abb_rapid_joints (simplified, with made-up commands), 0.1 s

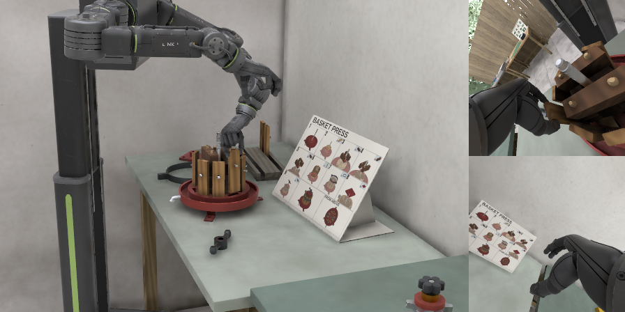R joints 84 90 -89 117 90 -34 4, 492 -330 450, 20 19 -96, 89 38 26, 59, tips 12 4 105, 20 75 105, 6 75 106, -9 34 55, -18 33 50. L joints 62 24 -97 88 102 -55 -93, 390 -17 197, 13 -15 -98, 77 64 1, 22, tips 13 -15 105, 12 -61 105, 6 -38 53, -9 -36 47, -18 -35 43. Torso joints 919. Base. Camera 605 -2062 847, -10 95 -31, 99 11 1
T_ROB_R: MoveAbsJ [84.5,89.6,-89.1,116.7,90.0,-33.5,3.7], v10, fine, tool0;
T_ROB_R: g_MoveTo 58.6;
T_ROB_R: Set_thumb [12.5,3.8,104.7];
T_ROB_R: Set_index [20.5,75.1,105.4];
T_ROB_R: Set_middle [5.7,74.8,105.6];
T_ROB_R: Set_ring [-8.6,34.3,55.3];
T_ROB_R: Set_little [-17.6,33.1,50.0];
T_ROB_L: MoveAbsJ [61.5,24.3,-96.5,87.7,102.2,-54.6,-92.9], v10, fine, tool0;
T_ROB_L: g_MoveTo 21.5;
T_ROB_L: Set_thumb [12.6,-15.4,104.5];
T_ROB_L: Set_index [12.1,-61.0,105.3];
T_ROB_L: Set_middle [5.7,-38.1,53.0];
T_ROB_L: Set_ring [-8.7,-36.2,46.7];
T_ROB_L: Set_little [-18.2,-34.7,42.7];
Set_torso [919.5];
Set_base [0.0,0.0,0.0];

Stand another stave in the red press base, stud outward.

T_ROB_R: g_MoveTo 58.8;
T_ROB_R: Set_thumb [12.3,3.9,104.7];
T_ROB_R: Set_index [20.4,75.0,105.4];
T_ROB_R: Set_middle [5.7,75.0,105.6];
T_ROB_R: Set_ring [-8.6,34.3,54.7];
T_ROB_R: Set_little [-18.1,33.2,49.5];
T_ROB_L: MoveAbsJ [60.7,24.2,-96.3,87.0,102.5,-53.8,-92.3], v40, fine, tool0;
T_ROB_L: g_MoveTo 6.4;
T_ROB_L: Set_thumb [13.6,-28.4,102.4];
T_ROB_L: Set_index [14.1,-49.1,103.3];
T_ROB_L: Set_ring [-9.0,-35.6,47.2];
T_ROB_L: Set_little [-17.9,-34.7,42.7];
Set_base [0.1,0.1,0.0];
